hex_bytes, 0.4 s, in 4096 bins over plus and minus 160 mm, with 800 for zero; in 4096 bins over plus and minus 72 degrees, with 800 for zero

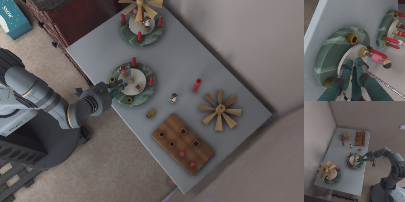R -120 990 388, 46 64 62, -50 -38 77, 13. Camera 1051, 0 95 31, 100 0 0

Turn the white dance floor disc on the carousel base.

79885C79B80C7F9810E46
